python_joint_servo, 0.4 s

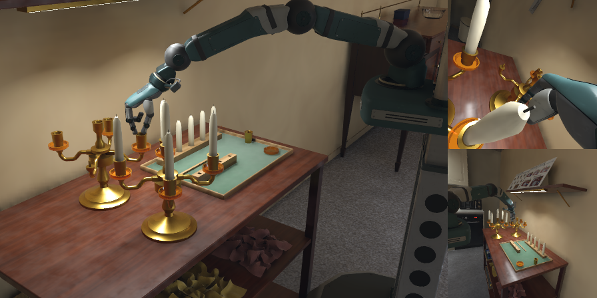R joints -29 68 47 29 2, 736 392 993, -1 2 -100, 89 46 0, 0, tips 15 38 124, 15 62 127, 6 44 75. Torso joints 734. Base. Camera 36 1520 1503, 33 -86 -40, -93 -37 2
arm.servo_j([-0.504, 1.180, 0.814, 0.501, 0.034])
arm.gripper.move(0.000)
arm.move_thumb(0.015, 0.038, 0.124)
arm.move_index(0.015, 0.062, 0.127)
arm.move_middle(0.006, 0.044, 0.075)
torso.move(0.734)
base.move(0.000, 0.000, 0.000)

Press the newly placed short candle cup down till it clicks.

arm.servo_j([-0.503, 1.171, 0.815, 0.511, 0.032])
arm.move_thumb(0.015, 0.037, 0.124)
arm.move_index(0.016, 0.057, 0.126)
